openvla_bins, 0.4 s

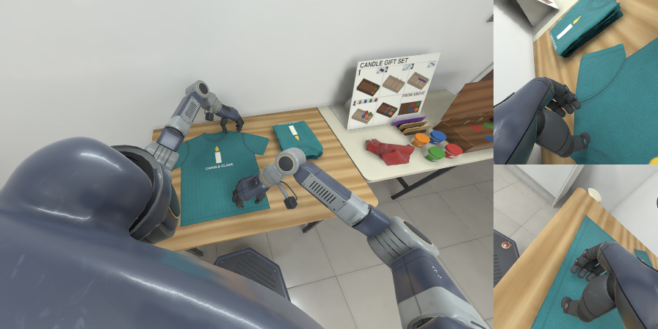R 10 138 609, 0 56 83, -98 17 -12, 40, tips 15 19 124, 21 75 125, 4 75 125, -12 75 122, -27 77 110. L -69 -163 811, 0 56 83, -98 18 -12, 40, tips 15 -20 124, 21 -74 125, 4 -74 126, -12 -75 122, -27 -77 110. Base. Head 30 56. Camera 1429, 0 -56 -83

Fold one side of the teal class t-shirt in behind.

129 135 138 128 128 128 107 128 128 128 128 128 128 128 128 128 128 128 128 128 128 128 128 130 140 128 128 128 104 128 128 128 128 128 128 128 128 128 128 128 128 128 128 128 128 128 128 128 128
